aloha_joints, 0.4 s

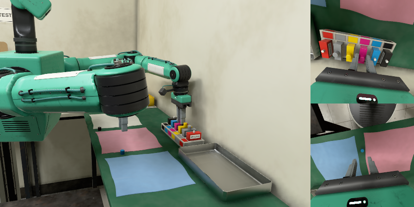R joints 100 36 -90 130 100 -89 81, 400 -99 111, 0 0 -100, -23 97 0, 34. L joints 96 23 -96 85 92 -85 75, 655 67 74, 7 0 -100, -22 98 -2, 22. Torso joints 503. Base. Camera 409 -997 428, 12 96 -25, 99 -11 2
[1.675, 0.394, -1.669, 1.483, 1.611, -1.486, 1.306, 0.20, 1.752, 0.629, -1.577, 2.266, 1.743, -1.555, 1.406, 0.31, 0.503, 0.000, 0.000, 0.000]

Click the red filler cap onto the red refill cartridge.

[1.714, 0.397, -1.668, 1.483, 1.645, -1.505, 1.301, 0.20, 1.751, 0.629, -1.577, 2.267, 1.743, -1.554, 1.406, 0.31, 0.504, 0.000, 0.000, 0.000]
